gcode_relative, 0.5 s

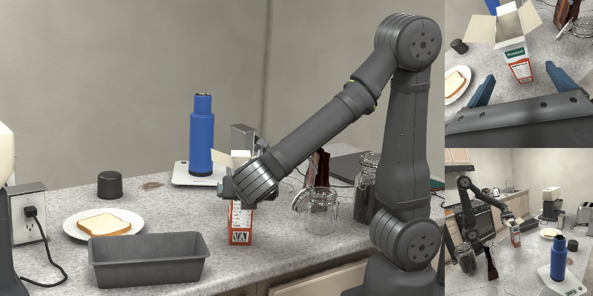R 261 -263 1070, -46 -76 -46, -86 52 0, 101. Camera 1027 781 1566, -53 -80 -29, -84 55 4

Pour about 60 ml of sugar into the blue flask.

G91 G1 X-31.9 Y-56.2 Z-32.6 A0.0 B0.0 C0.0 S93.7
